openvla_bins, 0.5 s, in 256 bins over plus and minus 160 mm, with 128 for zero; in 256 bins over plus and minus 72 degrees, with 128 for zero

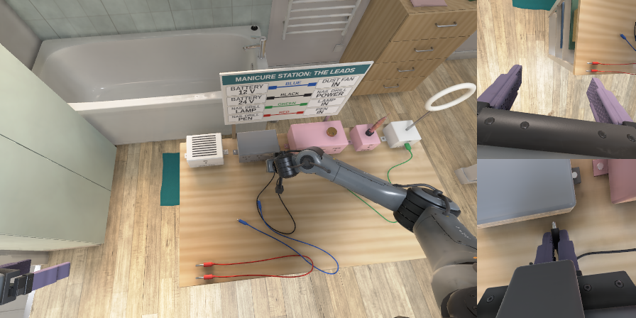R 147 22 905, -4 1 100, 99 -10 4, 11. L -410 230 457, 21 17 96, 98 -4 -20, 94. Base. Head -19 66. Camera 1726, 0 -41 -91

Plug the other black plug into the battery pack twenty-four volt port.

128 126 129 128 128 128 0 128 128 128 128 128 128 255 128 128 128 128 128
